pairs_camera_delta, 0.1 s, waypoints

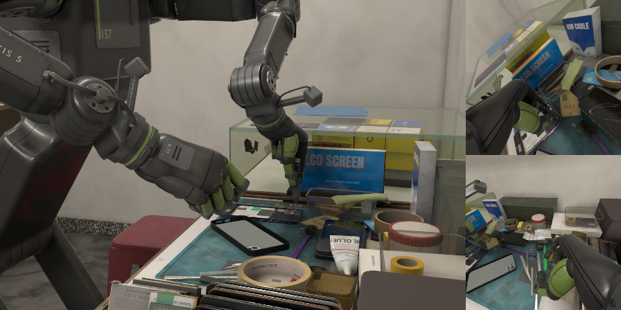R -28 63 729, 20 62 76, 95 5 -30, 16, tips 17 25 107, 17 69 108, 6 44 74, -10 40 66, -21 39 59. L 121 47 1003, 10 98 20, -53 22 -82, 2, tips 17 -34 124, 16 -56 126, 6 -45 62, -10 -44 55, -20 -38 54. Base. Camera 349, -1 -98 -21

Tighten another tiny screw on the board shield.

R: position x=+0 y=+0 z=+0 rotation rx=+0.0 ry=+0.1 rz=+0.4 grip=+1 thumb thumb_x=+0 thumb_y=-1 thumb_z=+0 index index_x=+0 index_y=+1 index_z=+0 middle middle_x=+0 middle_y=+1 middle_z=-1 little little_x=+0 little_y=+0 little_z=+0 | L: position x=+1 y=-2 z=+0 rotation rx=-0.1 ry=-22.5 rz=-4.8 grip=-2 thumb thumb_x=+1 thumb_y=-18 thumb_z=-6 index index_x=+4 index_y=+19 index_z=-8 ring ring_x=+0 ring_y=+0 ring_z=+0 little little_x=+1 little_y=-1 little_z=-1 | base forward=-1 left=+0 turn_left=+0.0
